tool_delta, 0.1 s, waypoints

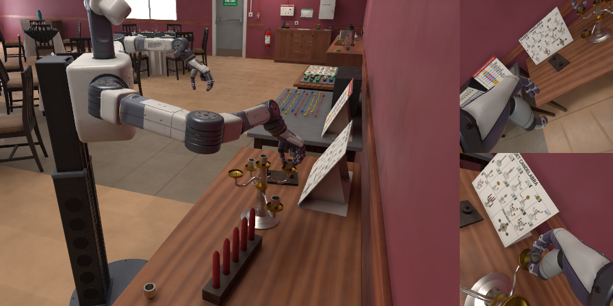R 226 534 1150, 0 100 0, 98 0 17, 22, tips 14 27 124, 24 65 126, 6 64 125, -10 40 59, -21 40 53. L -134 395 1698, 0 100 0, -97 0 24, 55, tips 15 -12 125, 24 -82 125, 6 -82 126, -10 -40 66, -21 -39 59. Base. Camera 769, 1 40 92, 100 -2 0

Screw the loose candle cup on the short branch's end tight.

R501501500500500531484t503506499i499495499m500498500r500501499l500501499 L500499500500500501501t500500500r500500500l500500498 B500500500
